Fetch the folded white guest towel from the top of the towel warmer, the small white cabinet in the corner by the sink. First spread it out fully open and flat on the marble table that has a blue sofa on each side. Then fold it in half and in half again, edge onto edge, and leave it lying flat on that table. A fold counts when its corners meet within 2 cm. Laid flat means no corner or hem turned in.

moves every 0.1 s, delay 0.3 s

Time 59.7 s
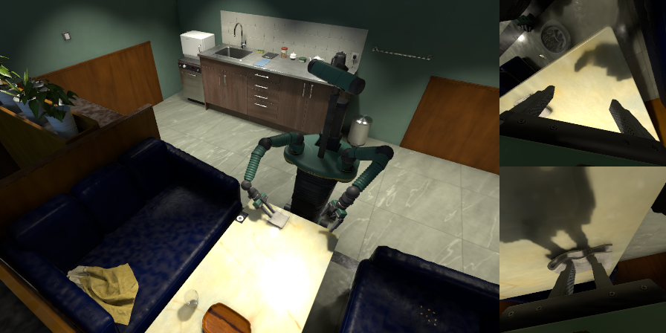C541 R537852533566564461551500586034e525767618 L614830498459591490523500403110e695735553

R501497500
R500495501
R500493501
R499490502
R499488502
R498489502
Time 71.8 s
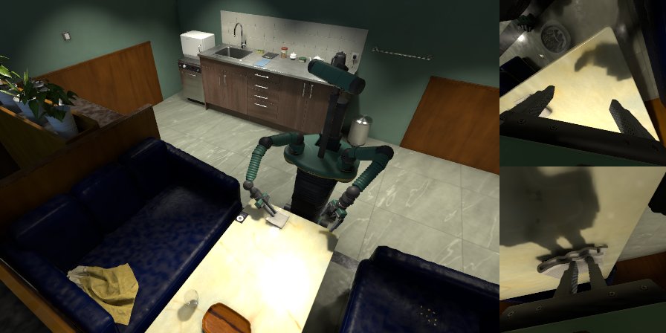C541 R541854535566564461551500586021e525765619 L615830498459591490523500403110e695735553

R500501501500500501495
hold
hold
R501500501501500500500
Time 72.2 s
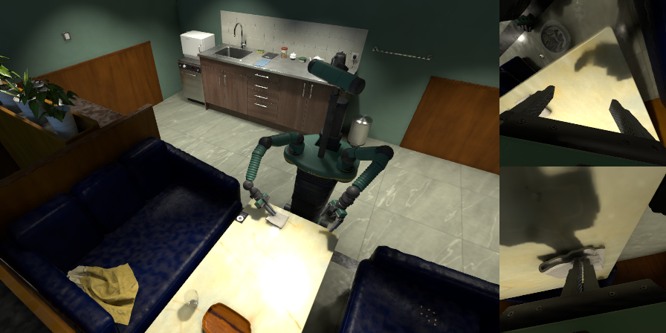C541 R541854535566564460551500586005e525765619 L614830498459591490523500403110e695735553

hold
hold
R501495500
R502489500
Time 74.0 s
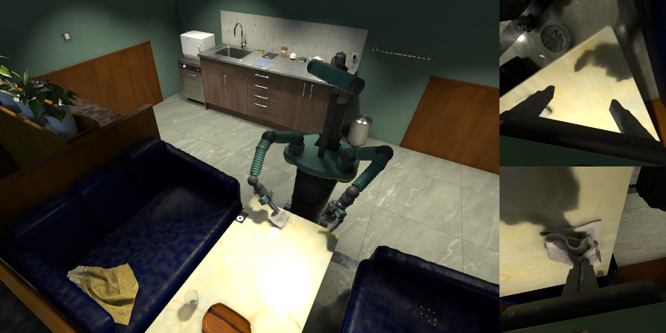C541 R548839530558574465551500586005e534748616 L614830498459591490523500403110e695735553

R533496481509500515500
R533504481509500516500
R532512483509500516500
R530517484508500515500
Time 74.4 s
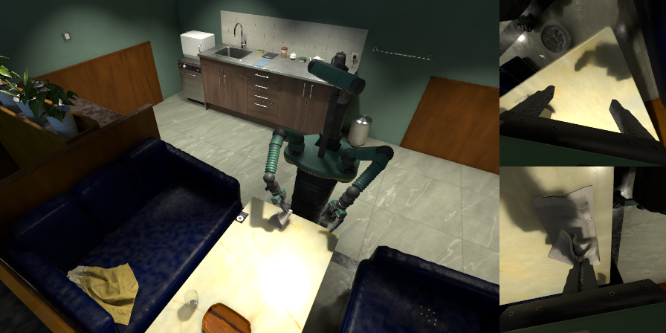C541 R560834523543587475551500586005e548741610 L614831498459591490523500403110e695735553

R525520486506500512500
R521522489505500510500
R516522492504500508500
R513520494503500507500
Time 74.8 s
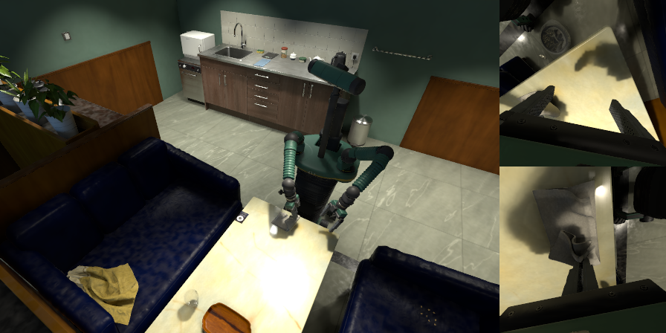C541 R575841515521597488551500586005e569746596 L615831498459591490523500403110e695735553

R507512497502500504500
hold
hold
hold
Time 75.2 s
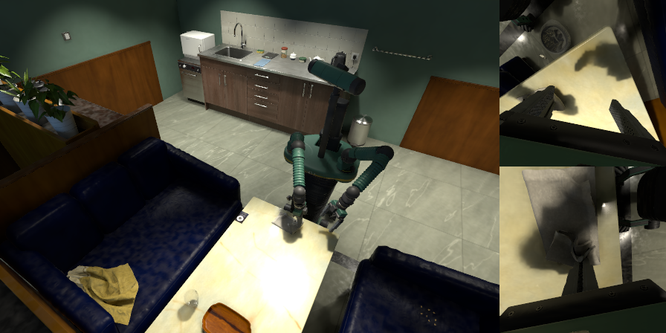C541 R580849512512599493551500586005e575752590 L615831498459591490523500403110e695735553

hold
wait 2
R499499502
hold
hold
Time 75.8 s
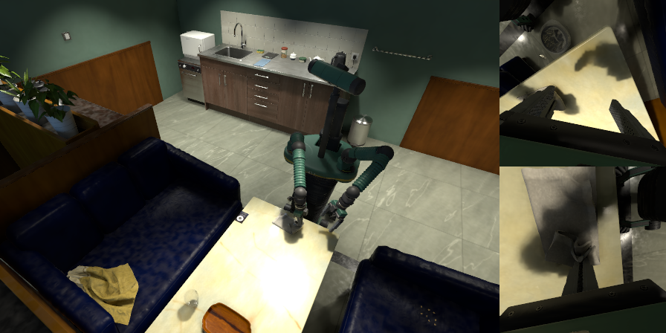C541 R580850511512599493551500586005e576754590 L615831498459591490523500403110e695735553

hold
R500497501500501500540
R500496501
R500494501
R499493502499500499500
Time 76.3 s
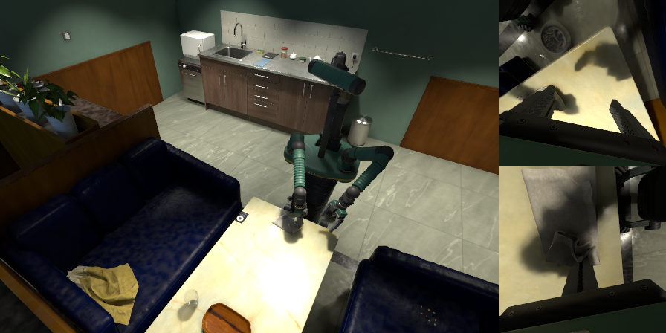C541 R580850512512599493551500586005e576754590 L615831498459591490523500403110e695735553

R497487503498500498500
R492482505497500496500
R484482509496500493500
R478486513494499489500
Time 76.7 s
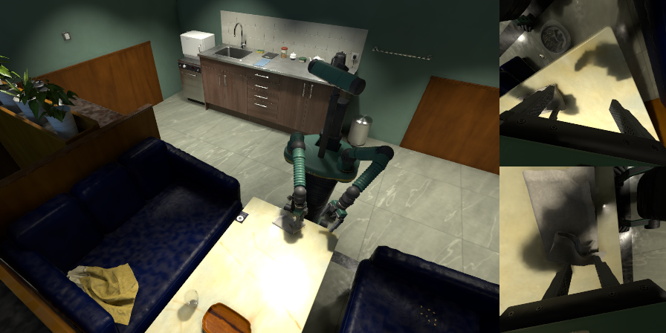C541 R580848512513599492552500586045e576753590 L615831498459591490523500403110e695735553

R472491516492500486500
R471494517491500485500
R481496512494500490500
R493497505
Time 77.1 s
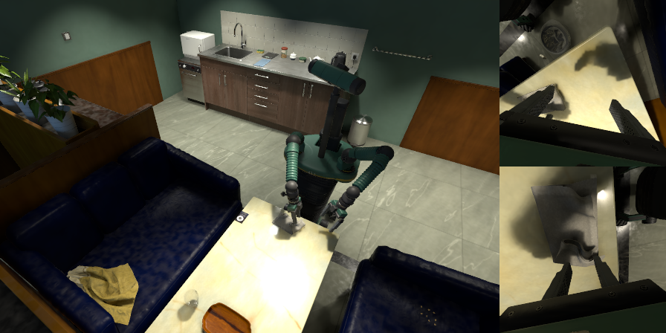C541 R571842516527595484551500586045e563744598 L615831498459591490523500403110e695735553

hold
hold
hold
hold
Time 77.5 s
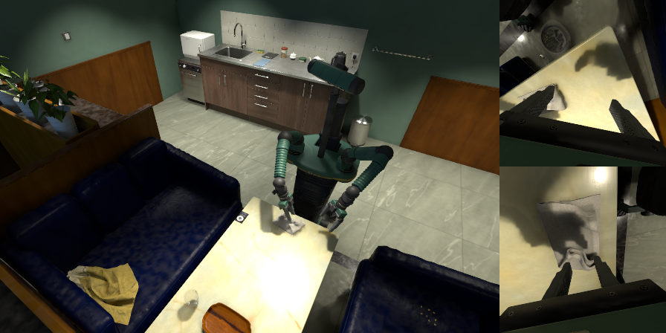C541 R566841519535591479551501586045e556743603 L615830498459591490523500403110e695735553

hold
R499499502
hold
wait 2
R491513503507503510500 L500498501500500500460
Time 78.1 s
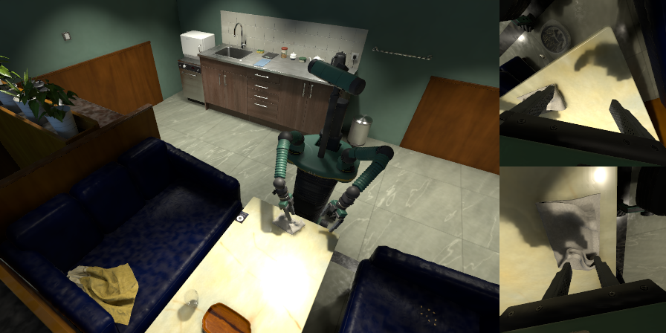C541 R566841519535591479551500586045e556743602 L615831498459591490523500403110e695735553

R482526504513507519500 L500498501500500500460
R486529502513506520500 L500499500500500500460
R494526499510504516500 L500499501500500500460
R504519495506502511500 L500498502500500500460
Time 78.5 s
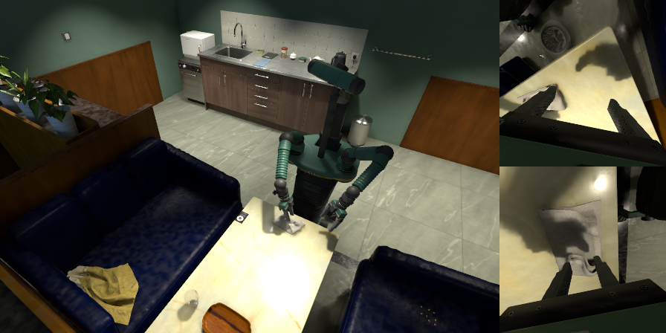C541 R562847520522597486555499583045e562746598 L614830498459591490523500403089e695735553

R511512492503501506500 L499498502499500500470
R516505489
R519501487 L500498501500500500500
R521498486499500499500 L500498501
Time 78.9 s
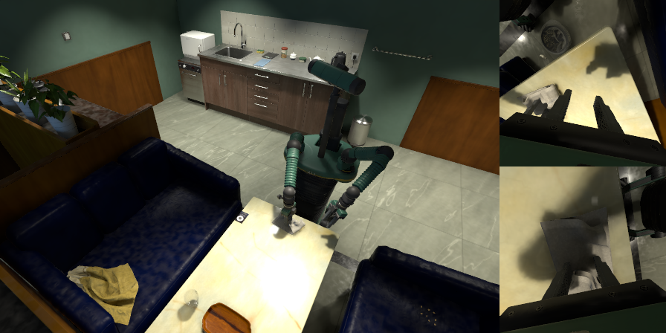C541 R563855517506600496558500581045e571754591 L615831498459591490523500403031e695735553

R521498486498500499500
R520499486498500498500
R520498486
R521498486498500497500
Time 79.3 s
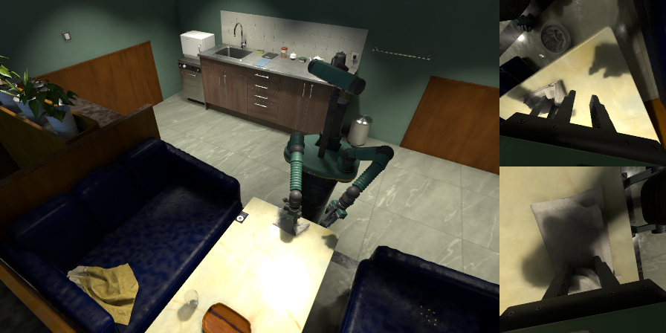C541 R571856512506600496559500581045e574759588 L615831498459591490523500403030e695735553

R521498486497500496500
R521498485495500494500
R521498485494500493500
R522497485494500492500
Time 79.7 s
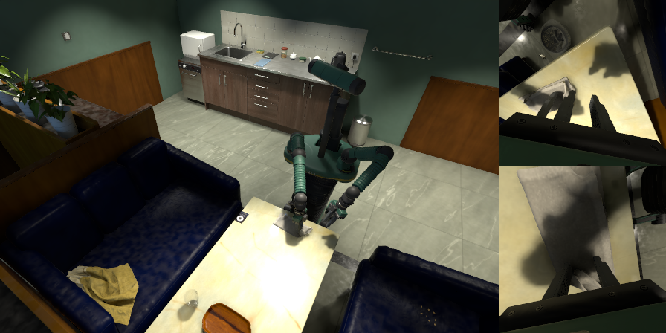C541 R580856505510599493559500581045e578767585 L615831498459591490523500403030e695735553

R522497485493500491500
R521496486493500491500
R519493488494500492500
R516484492495501493500
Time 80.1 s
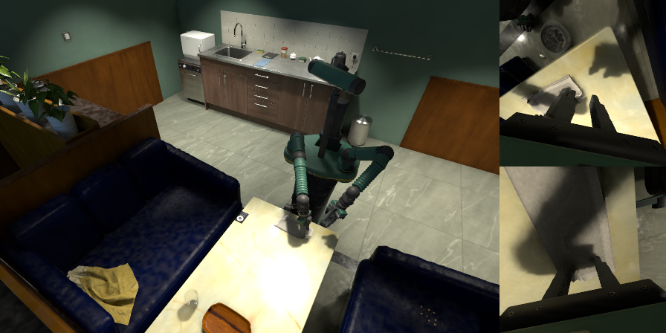C541 R590855498521597485559500581045e579770584 L615831498459591490523500403030e695735553

R508475498495502494500 L499499502500499500500
R495471511498508497500 L497499504500495500500
R481471523501516500500 L495500505500492500500
R471474532503523502500e499444524 L493500507499488500500
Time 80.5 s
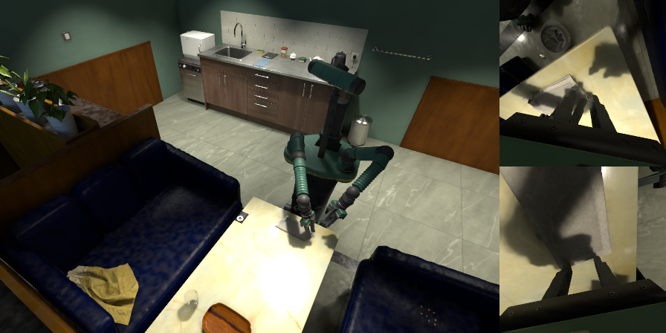C541 R596851494529593478559500580045e578770585 L615831498459591490523500403030e695735553

R465478537505526503500e505450526 L492501508500486500500
R462480540506528503500 L491502508500485500500
R462482539506529503500 L491502507500485500500
R465486537505530503500 L490501507500484499500
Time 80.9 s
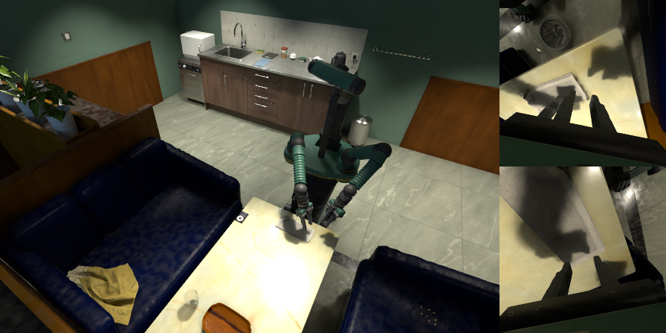C541 R588841503523593472578500563045e575748593 L612832500460591485536500407030e692731555

R468490533504530502500 L488500507501484498500
R471494529502531501500 L485499507502484497500
R473497526500531501500 L484499506503484497500
R474499526499532501500 L484499506503484497500
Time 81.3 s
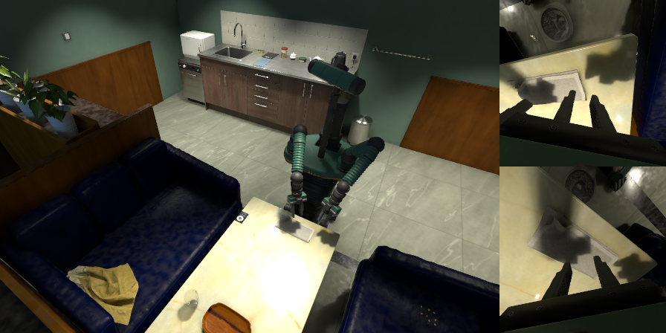C541 R571834520506596472598500519045e579729606 L607833503466591476559500419030e677723561

R474499525499532501500e510491510 L484498507503483497500
R474498525499532501500e504492510 L484498507503483496500
R476499524499530500500e501493509 L484498506503485497500
R485499516499519500500e500496504 L490499505502490498500
